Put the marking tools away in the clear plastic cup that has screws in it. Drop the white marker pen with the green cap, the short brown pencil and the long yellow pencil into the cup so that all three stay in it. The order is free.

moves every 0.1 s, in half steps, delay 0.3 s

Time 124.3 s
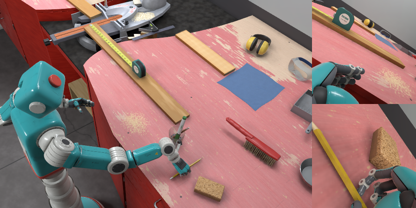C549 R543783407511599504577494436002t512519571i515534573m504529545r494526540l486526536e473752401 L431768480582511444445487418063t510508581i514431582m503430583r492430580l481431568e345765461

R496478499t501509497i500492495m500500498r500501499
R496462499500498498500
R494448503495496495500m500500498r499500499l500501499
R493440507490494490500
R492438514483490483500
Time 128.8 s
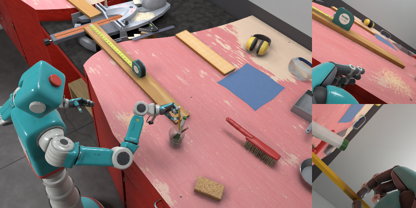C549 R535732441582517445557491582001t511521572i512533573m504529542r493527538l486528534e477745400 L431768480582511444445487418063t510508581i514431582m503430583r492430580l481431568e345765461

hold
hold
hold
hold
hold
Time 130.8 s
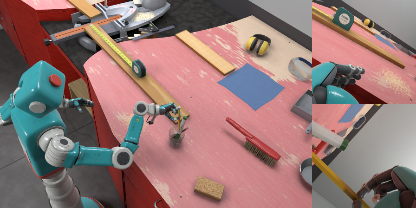C549 R535732441582518445557491582001t511521572i512533573m504529542r493527538l486528534e477745400 L431768480582511444445487418063t510508581i514431582m503430583r492430580l481431568e345765461

hold
hold
hold
hold
hold
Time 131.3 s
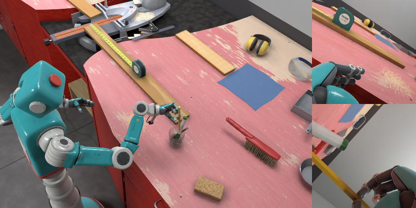C549 R535732441582518445557491582001t511521572i512533573m504529542r493527538l486528534e477745400 L431768480582511444445487418063t510508581i514431582m503430583r492430580l481431568e345765461

hold
hold
hold
R498500500499494508500
R500500500499486516500
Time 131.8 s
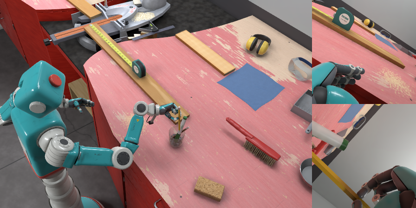C549 R535732441582518445557491582001t511521572i512533573m504529542r493527538l486528534e477745400 L431768480582511444445487418063t510508581i514431582m503430583r492430580l481431568e345765461

R502502500498482523500
R502506500498482525500
R500522502499486518500
R496540503499492508500
R494552501
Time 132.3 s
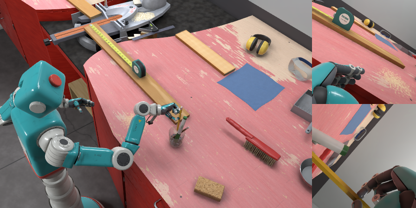C549 R536733442584528453549499587001t511521572i512533573m504529542r493527538l486528534e477744399 L431768480582511444445487418063t510508581i514431582m503430583r492430580l481431568e345765461

R492556501
R492548499
R494536499
R496528501500500502500
R496524501
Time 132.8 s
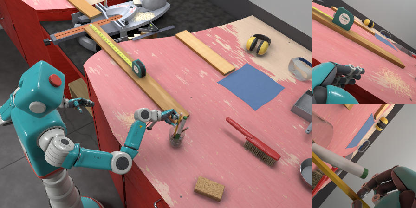C549 R535746443584532457544502590001t511521572i512533573m504529542r493527538l486528534e475749396 L431768480582511444445487418063t510508581i514431582m503430583r492430580l481431568e345765461

R496520499
R496516499
hold
R498502498
hold
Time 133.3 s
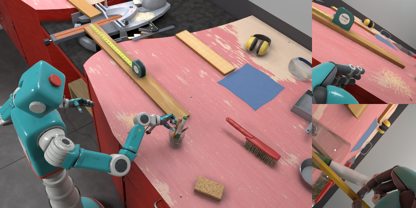C549 R534752443584533457544502590001t511521572i512533573m504529542r493527538l486528534e474752396 L431768480582511444445487418063t510508581i514431582m503430583r492430580l481431568e345765461

R498498498
hold
hold
hold
hold
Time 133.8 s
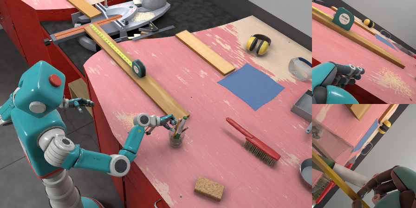C549 R534753443584533457544502590001t511521572i512533573m504529542r493527538l486528534e474752396 L431768480582511444445487418063t510508581i514431582m503430583r492430580l481431568e345765461

hold
Rt500506498i501494497r500501499
Rt500502499i500498499r500500499
Rt500499500i500501500r500499500
Rt500496500i499503500r500499501
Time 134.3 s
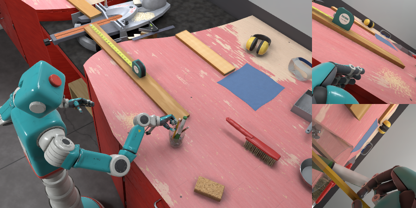C549 R534753443584533457544502590001t511521572i512533573m504529542r493527538l486528534e474752396 L431768480582511444445487418063t510508581i514431582m503430583r492430580l481431568e345765461

Rt500494501i499507500r500500501
Rt499492501i498512500m500499504r500500501l500500502
Rt500498500m500500504r500501503l500499503
Rt500501499i499506499m500500504r500500503l500499502
Rm500500504l501498502
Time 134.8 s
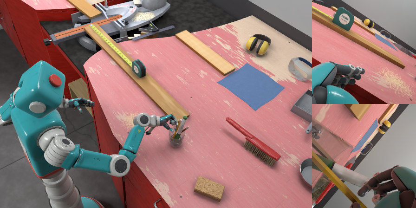C549 R534753443584533457544502590007t511516572i512538573m504529542r493527538l486528534e474752396 L431768480582511444445487418063t510508581i514431582m503430583r492430580l481431568e345765461

Rl501499502
Rr500500501
Rm500500501r500500501
Rr500500501l500500501
Rr500500501
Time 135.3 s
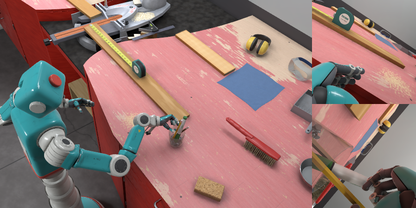C549 R534753443584533457544502590011t511516572i511546573m504528548r493527541l486526538e474752396 L431768480582511444445487418063t510508581i514431582m503430583r492430580l481431568e345765461

R498498498t500497500i500504500r500500501l500500501
R496496499t499493500i499507500r500500501
R494494501
R487488504
R477482508
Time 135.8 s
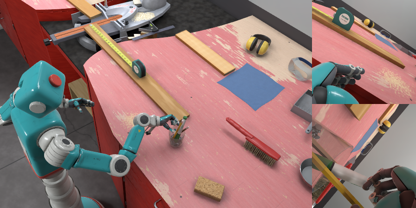C549 R534753443584533457544502590013t511515572i511548573m504528549r493527543l486526539e474752396 L431768480582511444445487418063t510508581i514431582m503430583r492430580l481431568e345765461

R465474510
R453468510
R438466505
R423466499
R418470494
